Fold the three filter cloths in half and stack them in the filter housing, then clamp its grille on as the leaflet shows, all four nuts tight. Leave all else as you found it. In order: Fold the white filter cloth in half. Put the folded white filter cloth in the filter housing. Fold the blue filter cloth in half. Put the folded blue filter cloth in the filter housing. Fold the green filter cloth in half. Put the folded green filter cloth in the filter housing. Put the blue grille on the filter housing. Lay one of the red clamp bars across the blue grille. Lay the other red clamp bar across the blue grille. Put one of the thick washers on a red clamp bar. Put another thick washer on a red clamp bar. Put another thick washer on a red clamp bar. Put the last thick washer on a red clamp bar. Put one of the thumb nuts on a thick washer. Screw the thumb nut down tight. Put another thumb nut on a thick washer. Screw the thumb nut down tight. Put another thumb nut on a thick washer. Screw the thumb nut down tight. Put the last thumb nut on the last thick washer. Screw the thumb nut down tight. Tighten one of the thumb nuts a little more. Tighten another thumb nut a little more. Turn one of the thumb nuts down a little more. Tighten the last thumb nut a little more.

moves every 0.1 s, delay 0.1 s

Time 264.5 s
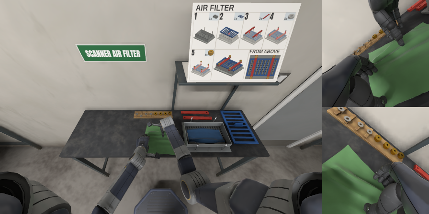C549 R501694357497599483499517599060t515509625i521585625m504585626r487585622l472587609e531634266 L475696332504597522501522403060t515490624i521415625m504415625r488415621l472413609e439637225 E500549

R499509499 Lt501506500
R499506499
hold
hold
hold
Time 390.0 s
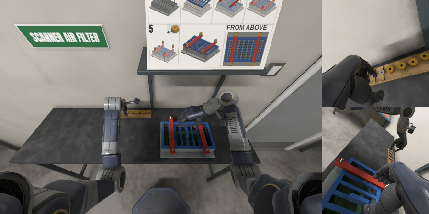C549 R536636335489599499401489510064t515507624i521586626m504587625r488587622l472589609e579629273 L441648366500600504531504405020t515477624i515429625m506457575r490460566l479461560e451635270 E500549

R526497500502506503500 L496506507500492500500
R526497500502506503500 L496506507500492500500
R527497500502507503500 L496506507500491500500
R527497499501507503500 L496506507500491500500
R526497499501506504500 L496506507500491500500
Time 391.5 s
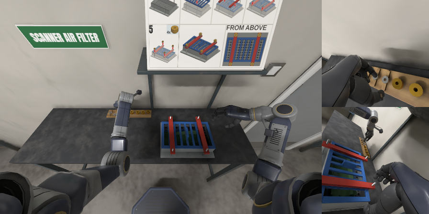C549 R579632337472595515416468544064t515507624i521586626m504587625r488587622l472589609e586629263 L435660379500600501573501431020t515477624i515429625m506457575r490460566l479461560e454628283 E500549

R526496500502506503500 L496506507500492500500
R525496500502507503500 L496506507500491500500
R517497499501505502500 L496504504500494500500
R507499499
hold
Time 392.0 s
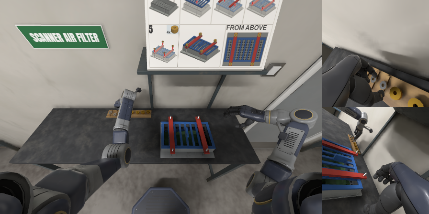C549 R592631338469593521424462552064t515507624i521586626m504587625r488587622l472589609e589627262 L433663383500600500582500443020t515477624i515429625m506457575r490460566l479461560e454624289 E500549

hold
hold
hold
R498499499
L499499499
R498499499
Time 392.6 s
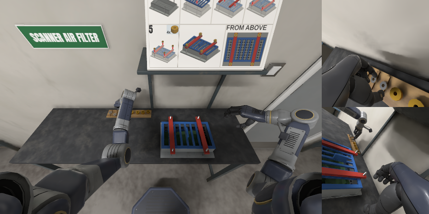C549 R592631338469593521424462552064t515507624i521586626m504587625r488587622l472589609e589627262 L433663383500600500582500443020t515477624i515429625m506457575r490460566l479461560e455624289 E500549

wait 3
L499501499
L499504499500499500500
L499505498
L499505498
L499505499
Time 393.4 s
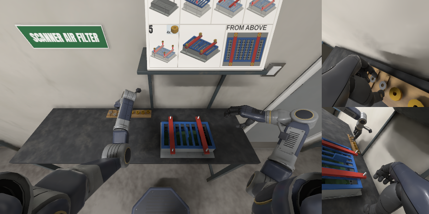C549 R592631338469593521424462552064t515507624i521586626m504587625r488587622l472589609e589627262 L433664383500600500583500444020t515477624i515429625m506457575r490460566l479461560e455624289 E500549

L499505499
L499505499
L499506498
L499506498
L499504499
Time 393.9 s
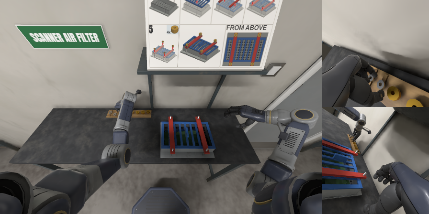C549 R592631338469593521424462552064t515507624i521586626m504587625r488587622l472589609e589627262 L433668383500600500583500444020t515477624i515429625m506457575r490460566l479461560e454624288 E500549

L499503499
L499502499
L499502499
L499502499
L499502499
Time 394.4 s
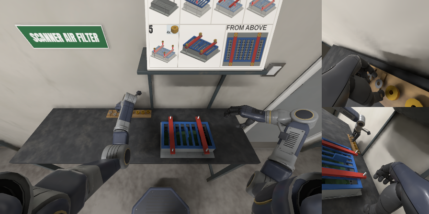C549 R592631338469593521424462552064t515507624i521586626m504587625r488587622l472589609e589627263 L432670383500600500583500444020t515477624i515429625m506457575r490460566l479461560e454624288 E500549

hold
hold
L500501498500500499500t500499500i500501500
Lt500496500i500504500
L500500499
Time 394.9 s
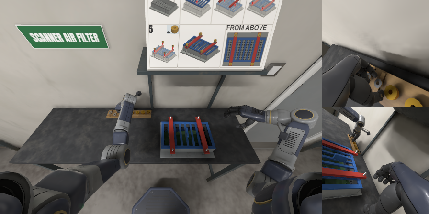C549 R592631338469593521424462552064t515507624i521586626m504587625r488587622l472589609e589627263 L433670383500600500583500444019t515477624i515429625m506457575r490460566l479461560e454624288 E500549

Lt500496500i500505500
Lt500497500i500505500
Lt500497500i500505500
Lt500497500i500505500
Lt499497500i500506500
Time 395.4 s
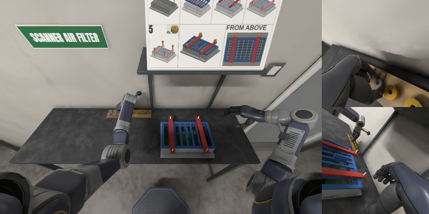C549 R592631338469593521424462552064t515507624i521586626m504587625r488587622l472589609e589627263 L433670383500600500583500444010t515471624i515435626m506457574r490460566l479461560e454624288 E500549

Lt500497500i501506500
Lt500501500i500503499
Lt501496499i501506498m500500499r500500499l500500499
Lt501491498i501509497m500500497r500500497l500500498
Lt502487497i502511497l501500497
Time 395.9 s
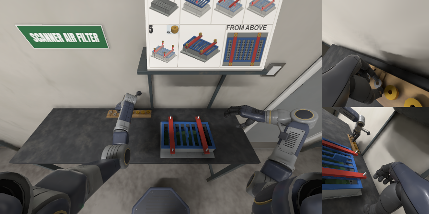C549 R592631338469593521424462552064t515507624i521586626m504587625r488587622l472589609e589627263 L433670383500600500583500444008t515471624i515438625m506457574r490460566l479461559e454624288 E500549

Lt501489497m500500497r500500497
Lt501489497i502512497m500500497r500500497l501499497
L500499499m500500497r500500497
L500497499m500500497r500500497l500500498
L499494499m500500497r500500497l500500498
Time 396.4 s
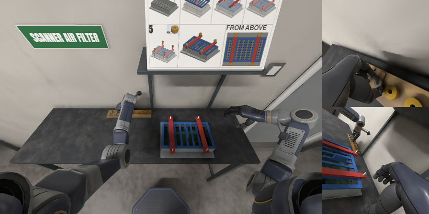C549 R592631338469593521424462552064t515507624i521586626m504587625r488587622l472589609e589627263 L433670383500600500583499444007t515469624i516439626m506456569r490460560l479460555e454624288 E500549

L499492499
L499490499m500500497r500499497l500499498
L499490499
L499491499m500500497
L499492499m500499498r499499499l500499499
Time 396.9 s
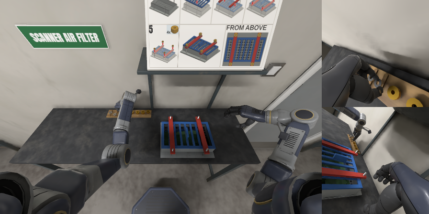C549 R592631338469593521424462552064t515507624i521586626m504587625r488587622l472589609e589627263 L433666383500600500583500444007t515469624i516439626m507456564r490459557l479460552e454624289 E500549

L499494499
hold
Lr500498499l500499499
hold
L500498499500501500500
L507490496500506500500
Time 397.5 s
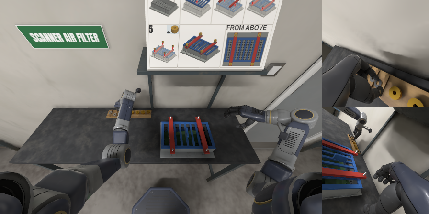C549 R592631338469593521424462552064t515507624i521586626m504587625r488587622l472589609e589627262 L433664383500600500582500443007t515469624i516439626m507455563r490457556l478458551e455624289 E500549

L515481493500511500500
L519477492500513500500
L519476492501513500500
L518477492500513500500
L520478492500513500500
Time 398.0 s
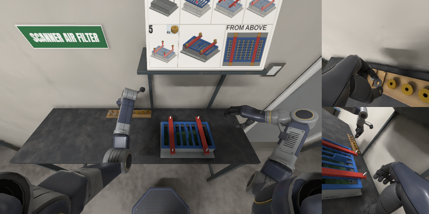C549 R592631338469593521424462552064t515507624i521586626m504587625r488587622l472589609e589627263 L442654380500600501569500428007t515469624i516439626m507455563r490457556l478458550e456626285 E500549

L524485492500515500500
L528493491500516500500
L530496490500516500500
L530496490500516499500t502489496
L530496490500517499500
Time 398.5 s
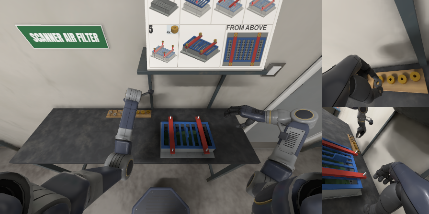C549 R592631338469593521424462552064t515507624i521586626m504587625r488587622l472589609e589627263 L456648376500600501546501411007t515469624i516439626m507455563r490457556l478458550e457629281 E500549

L530496490500517500500
L530496490499517500500
L530496490500516499500
L530496490500516499500
L531496490500517500500
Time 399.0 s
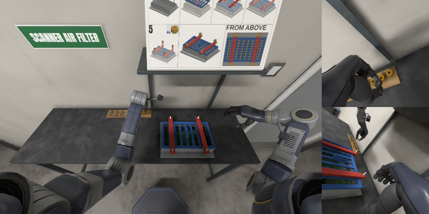C549 R592631338469593521424462552064t515507624i521586626m504587625r488587622l472589609e589627263 L475646370500600500513500401007t516469624i516439626m507455563r490457556l478458550e458631277 E500549

L530496490500517500500
L530496490500517499500
L530496490500516499500
L530495490500516500500
L530495490500517500500
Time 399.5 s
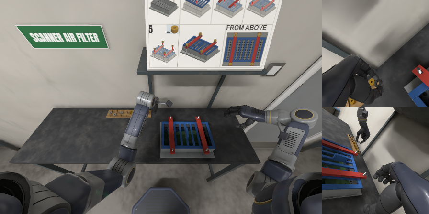C549 R592631338469593521424462552064t515507624i521586626m504587625r488587622l472589609e589627263 L493644366500600500481500402007t516469624i516439626m507455563r490457556l478458550e460630277 E500549

L530497490500516499500
L525500492500511499500
L520503494500506500500
L518505494500504500500
L518506494500504499500
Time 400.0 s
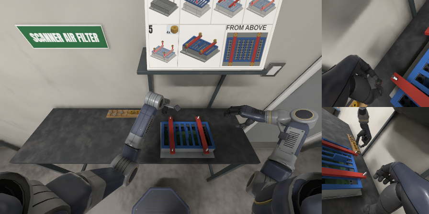C549 R592631338469593521424462552064t515507624i521586626m504587625r488587622l472589609e589627263 L506645362500600500463500407007t516469624i516439626m507455563r490457556l478458550e462629278 E500549

L517506494500504499500
L516505494500503500500
L510502496500502500500
hold
hold
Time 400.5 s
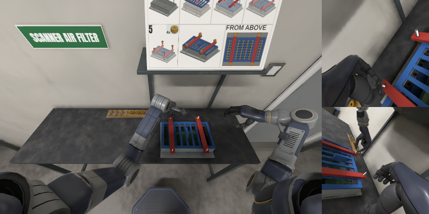C549 R592631338469593521424462552064t515507624i521586626m504587625r488587622l472589609e589627263 L513647360500600500458500409007t516469624i516439626m507455563r490457556l478458550e464629278 E500549

hold
hold
L499501499
L499502498
L498503498
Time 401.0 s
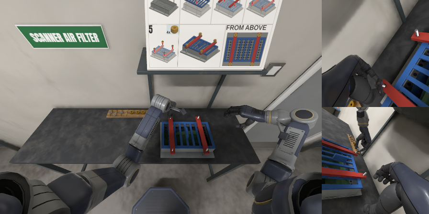C549 R592631338469593521424462552064t515507624i521586626m504587625r488587622l472589609e589627263 L513648360500600500458500409007t516469624i516439626m507455563r490457556l478458550e463629277 E500549

hold
L499501499
L499500499
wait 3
L499500499
L499501499
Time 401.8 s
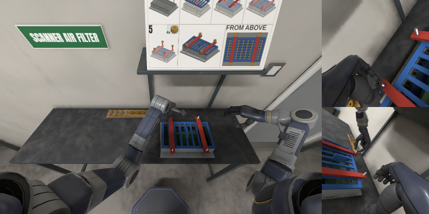C549 R592631338469593521424462552064t515507624i521586626m504587625r488587622l472589609e589627263 L513648360500600500458500409007t516469624i516439626m507455563r490457556l478458550e463630277 E500549

hold
L499501499
L499501499
L499501499
L499501499
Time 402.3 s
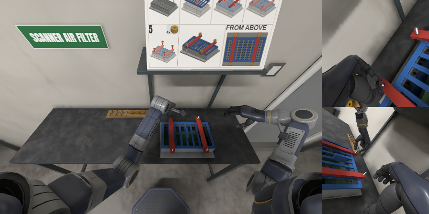C549 R592631338469593521424462552064t515507624i521586626m504587625r488587622l472589609e589627263 L513649360500600500458500409007t516469624i516439626m507455563r490457556l478458550e463630277 E500549

L499501499
L499501499
hold
hold
hold
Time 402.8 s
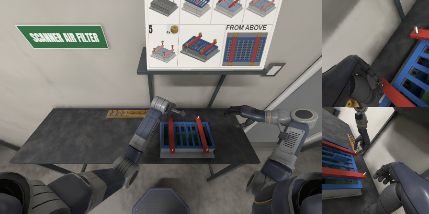C549 R592631338469593521424462552064t515507624i521586626m504587625r488587622l472589609e589627263 L513650360500600500458500409007t516469624i516439626m507455563r490457556l478458550e463630277 E500549

L499500499
L499502499
L499503498t502490498i501512496
L499503498
L499504499
L499504499
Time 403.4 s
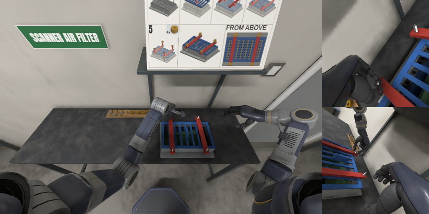C549 R592631338469593521424462552064t515507624i521586626m504587625r488587622l472589609e589627263 L513652360500600500458500409007t516470624i515439626m507455563r490457556l478458550e463630276 E500549

L499503499
hold
hold
Lt500491498i501508498
Lt500497499i500503499
